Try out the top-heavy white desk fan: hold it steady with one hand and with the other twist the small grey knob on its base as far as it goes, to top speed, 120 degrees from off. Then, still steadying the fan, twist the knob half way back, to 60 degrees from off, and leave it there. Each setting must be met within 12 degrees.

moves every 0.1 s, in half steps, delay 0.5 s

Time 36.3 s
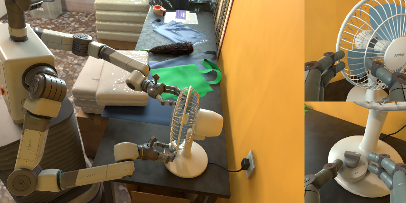C543 R528735419585539535543486411045t500469646i512530647m488531647e388715371 L534683450582496443443502418036t500527646i512473649m488474649e412672541

R508498507t500503500
R507496505
R507496505t500504500
R507496505
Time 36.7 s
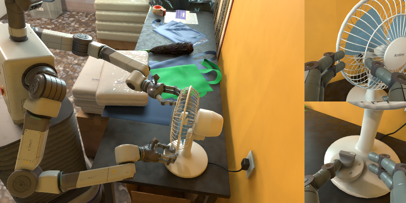C543 R529735418585540535543486411048t500466645i512530647m488531647e390713369 L534683450582496443443502418035t500526646i512473649m488474649e412672541

Rt500505500
hold
Rt500505499
Rt500506499
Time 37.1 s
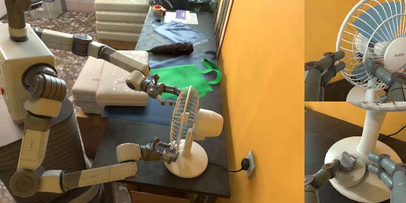C543 R531735419585540535543486411048t500466646i512530647m488531647e391715370 L534683450582496443443502418035t500526646i512473649m488474649e412672541

hold
R499498497
hold
R497496497t500506499
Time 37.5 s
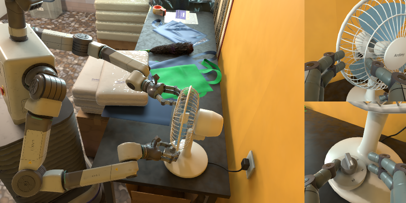C543 R532735420585540535543486411047t500466646i512530647m488531647e392715370 L534683450582496443443502418035t500526646i512473649m488474649e412672541

R492496493t500507498
R491496490
R489496489
R490496487
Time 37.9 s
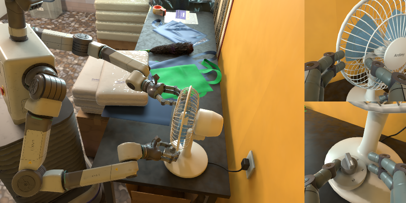C543 R532735420585539535543486411047t500467646i512530647m488531647e392716370 L534683450582496443443502418035t500526646i512473649m488474649e412672541

R492496488 Lt500499500
R494496493t500507499
R495496502
R494496509 Lt500498500
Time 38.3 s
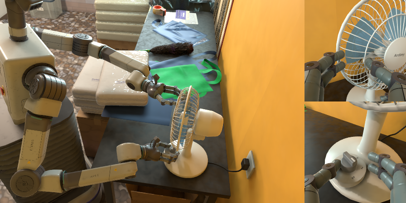C543 R531735419585540535543486411047t500467645i512530647m488531647e391715370 L534683450582496443443502418035t500526646i512473649m488474649e412672541

R492496510
R487494510
R483492510t500499500
R475488503t500496501
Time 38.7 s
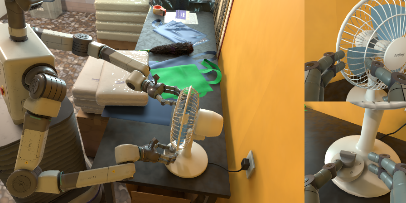C543 R529735418585540535543486411045t500469645i512530647m488531647e390713368 L534683450582496443443502418035t500525646i512473649m488474649e412672541

R466482493t500495501
R471480491t500496501
R484488496
Lt500499500
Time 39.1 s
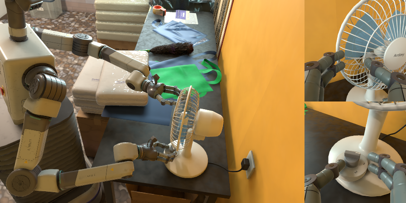C543 R527735420585539535543486411040t500474644i512530647m488531647e388714370 L534683450582496443443502418034t500525646i512473649m488474649e412672541

hold
hold
hold
hold
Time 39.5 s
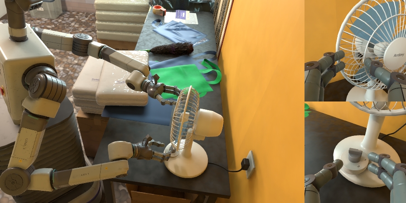C543 R522732419585539535543486411045t500469646i512530647m488531647e383712370 L534683450582496443443502418034t500524646i512473649m488474649e412672541

R487492495 Li500501500m500501500
R477484488 L496496500i500501500
R467478485 L487498506t500501500i500499500m500499500
R462476482e465472490 L478498511t500502500i500498500m500498500
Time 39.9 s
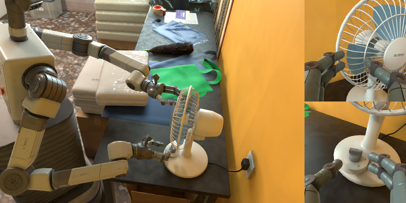C543 R522732419585539535543486411045t500468646i512530647m488531647e383712369 L534683450582495443443502418034t500524646i512473649m488474649e412672541

R456474480e461466489 L468500521t500504500i500497499m500496499
R456472480e460462488 L459498527t500508499i500494498m500493498
R458474481e462460487 L452500533t500512499i500491498m500490498
R460474482e463458490 L445498534t500515500i500487499m500487499
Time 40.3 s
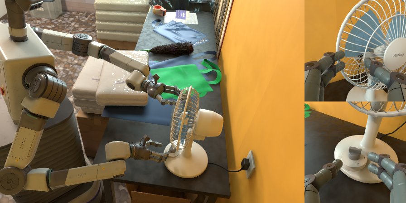C543 R519731417585540535543486411045t500468646i512530647m488531647e380710369 L534683450582495443443502418033t500524646i512473649m488474649e412672541

R464480481e469462492 L442500537t500517500i500485499m500485499
R471480486e478470495 L443496535
R481490493 L453500531
L468498521i500497500
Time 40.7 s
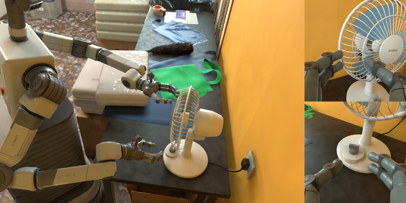C543 R511726413585540535543486411045t500468646i512530647m488531647e372703366 L528683454582496443443502418044t500530646i512469648m488469648e408681548

L483498510
L490498503
hold
hold
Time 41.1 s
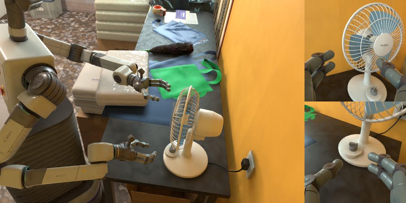C543 R504722410585540535543486411045t500468646i512530647m488531647e364694365 L516684462582496443443502418076t500548646i512454647m488454647e399695556

hold
hold
R498496499
hold
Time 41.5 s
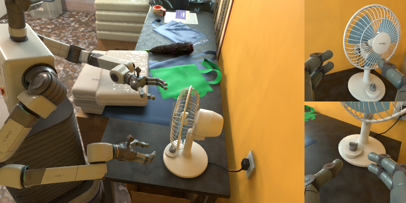C543 R504722410585539535543486411045t500468646i512530647m488531647e364694365 L514684464582496443443502418079t500549646i512452647m488453647e395698559

hold
hold
hold
hold
